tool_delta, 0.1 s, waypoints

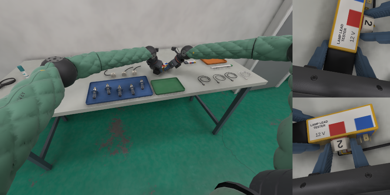R 164 475 863, -50 76 40, 63 0 78, 34. L 94 480 846, 36 82 45, 78 0 -62, 48. Camera 502, 0 68 74, 100 0 0

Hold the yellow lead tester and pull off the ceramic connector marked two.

R489500491498498502490 L498494499503501497490
